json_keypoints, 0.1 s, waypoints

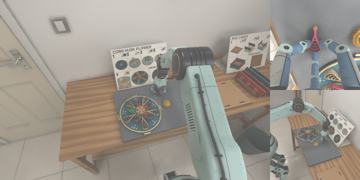R 577 -147 39, 0 0 -100, -85 53 0, 20, tips 0 -18 147, 15 9 147, -16 9 146. Base. Camera 48 188 754, 62 -19 -76, -29 -96 0
{"arm": {"points": [577.0, -146.7, 159.0, 593.7, -157.1, 38.9, 559.8, -136.0, 39.0], "thumb": [0.0, -18.4, 146.5], "index": [14.9, 8.8, 146.6], "middle": [-15.9, 9.0, 146.1]}, "base": [0.0, 0.0, 0.000]}

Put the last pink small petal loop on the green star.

{"arm": {"points": [571.8, -135.4, 198.6, 582.3, -142.0, 78.6, 560.8, -128.5, 78.6], "thumb": [0.0, -10.6, 143.4], "index": [4.9, 2.8, 140.7], "middle": [-5.8, 2.9, 141.3]}, "base": [0.2, -0.1, 0.000]}
